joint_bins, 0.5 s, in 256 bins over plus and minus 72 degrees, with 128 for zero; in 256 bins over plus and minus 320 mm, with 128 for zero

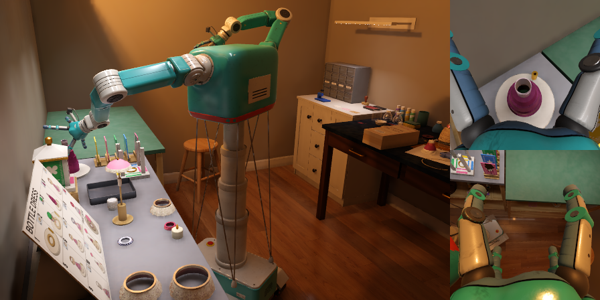R joints -2 124 37 144 -62 40 -34, 310 -188 464, 49 48 -73, 35 -87 -34, 126, tips 0 -73 123, 72 0 123, 0 72 123, -72 0 123. L joints 38 82 -72 102 -2 -46 -116, 523 543 157, 80 33 -50, 59 -53 60, 126, tips 0 103 101, 104 0 101, 0 -104 100, -104 0 100. Torso joints 544. Base. Camera -896 1397 664, 53 -78 -34, -83 -56 1

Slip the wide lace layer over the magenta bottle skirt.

128 128 128 128 128 128 128 255 128 128 128 128 128 128 128 128 128 128 128 128 124 142 130 152 133 106 136 255 128 124 132 122 128 133 128 134 133 134 128 133 128 128 128 128
